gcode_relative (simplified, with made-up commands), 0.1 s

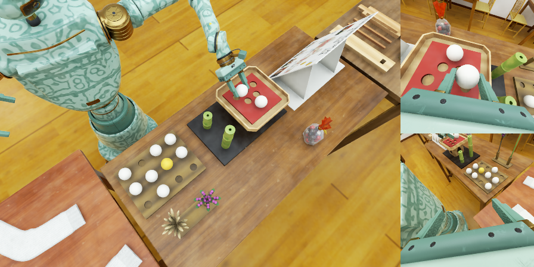R 310 -180 329, 20 71 -68, 97 -25 2, 110. L 455 588 170, 74 19 -64, 26 -96 1, 49. Base. Camera 847 219 945, -35 16 -92, 43 90 0

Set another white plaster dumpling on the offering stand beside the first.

T2 G91 G1 X-0.3 Y1.4 Z-0.6 A0.0 B0.0 C0.0 S46.0
